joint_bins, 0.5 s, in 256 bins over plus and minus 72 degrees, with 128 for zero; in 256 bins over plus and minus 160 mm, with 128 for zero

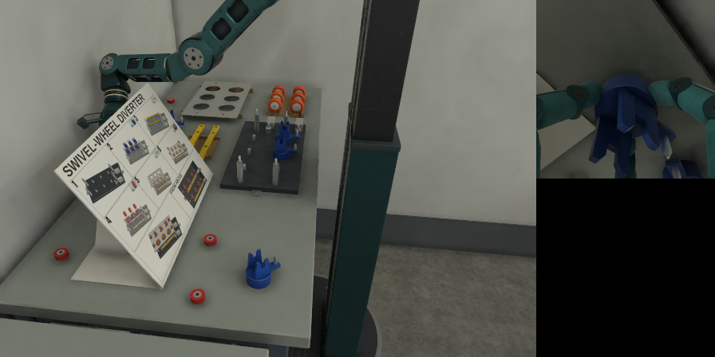R joints 8 37 47 42 -102 63, 545 23 45, 2 12 -99, 34 -94 -10, 43, tips 0 -30 151, 26 15 151, -26 15 152. Torso joints 811. Base. Camera 5 955 632, 12 -83 -55, -99 -14 1

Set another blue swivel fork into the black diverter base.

144 105 181 135 116 162 49 128 128 128 128 128 128 128 128 128 128 128 128 128
